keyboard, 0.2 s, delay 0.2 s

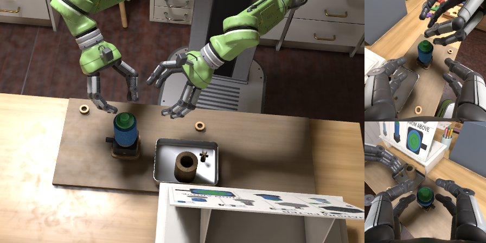R -73 998 653, 46 65 -60, -80 0 -61, 43, tips 19 -30 146, 18 29 146, -18 30 146, -18 -30 147. L 27 1018 684, -68 67 -29, -41 -1 91, 78, tips 18 47 147, 18 -47 147, -18 -48 147, -18 47 146. Camera 2021, 6 85 52, 100 -7 0

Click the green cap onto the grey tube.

R> a14 r5 w20 z17 thumb 0 -4 0 index 0 4 0 middle 0 4 0 ring 0 -4 0
